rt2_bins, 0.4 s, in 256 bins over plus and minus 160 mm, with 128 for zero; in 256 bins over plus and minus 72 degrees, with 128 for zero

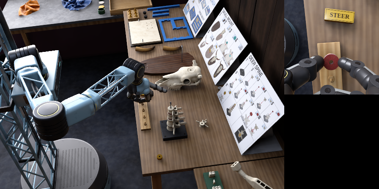R 599 -80 910, 10 27 -96, 99 -15 6, 22, tips 0 -25 175, 30 125 157, 0 21 178, -30 -25 119. Base. Camera 535 -1292 2041, 4 74 -67, 99 -12 -8

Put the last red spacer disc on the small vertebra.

0 143 72 183 128 128 104 242 128 128 128 128 128 128 128 128 128 128 128 128 128 128 128
